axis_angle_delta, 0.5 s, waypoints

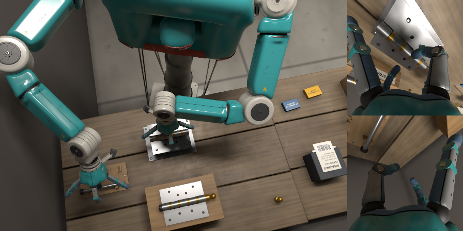R 622 -164 1055, 57 11 -82, 76 31 57, 35, tips 0 -24 123, 92 0 112, 0 24 123, -96 0 109. L 365 20 968, 14 7 -99, -92 -36 -16, 34, tips 0 24 112, 96 0 109, 0 -24 111, -91 0 113. Base. Camera 619 85 1943, -32 -6 -95, -17 99 0

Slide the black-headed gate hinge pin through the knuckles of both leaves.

right position: 0.0 0.0 0.0; gripper: 3.6; thumb: 0.0 0.0 0.0; index: 0.3 0.0 -0.3; middle: 0.0 0.0 0.0; ring: 0.0 0.0 0.0
left position: 0.0 0.0 0.0; rotation: 0.89 0.22 -0.40 0.1; gripper: 9.4; thumb: 0.0 3.5 1.3; index: -1.8 0.0 1.2; middle: 0.0 -3.7 1.4; ring: 1.4 0.0 0.8
base: 0.0 0.0 0.0
